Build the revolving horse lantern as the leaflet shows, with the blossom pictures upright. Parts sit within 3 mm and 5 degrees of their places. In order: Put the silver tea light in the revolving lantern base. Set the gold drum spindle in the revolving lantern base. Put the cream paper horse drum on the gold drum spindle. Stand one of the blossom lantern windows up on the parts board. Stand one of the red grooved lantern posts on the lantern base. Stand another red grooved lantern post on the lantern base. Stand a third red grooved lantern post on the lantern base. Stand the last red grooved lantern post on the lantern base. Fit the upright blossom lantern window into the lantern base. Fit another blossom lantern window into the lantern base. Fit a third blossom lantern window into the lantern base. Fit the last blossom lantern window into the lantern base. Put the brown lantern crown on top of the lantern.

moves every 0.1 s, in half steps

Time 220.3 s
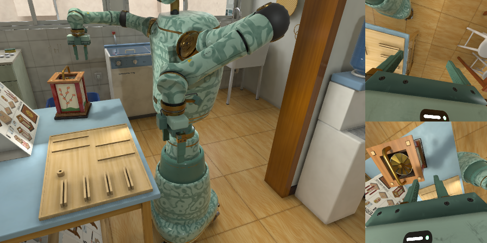C529 R359594599498600499598502517038e415545648 L494610405500600500539500408110e556520421

R502500499
hold
hold
hold
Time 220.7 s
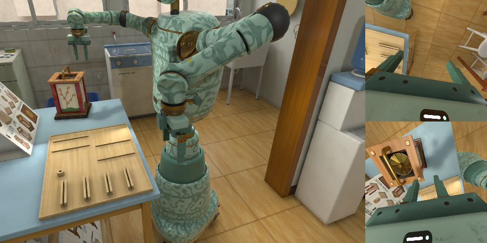C529 R359594599498600499598502518038e415545648 L494610405500600500539500408110e556520421

hold
hold
hold
hold
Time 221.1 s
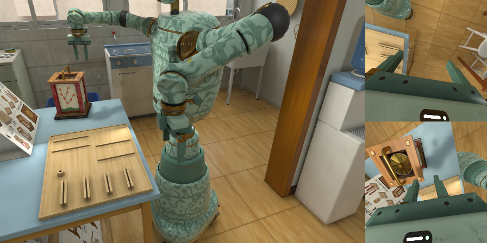C529 R359594599498600499598502518038e415545648 L494610405500600500539500408110e556520421

done
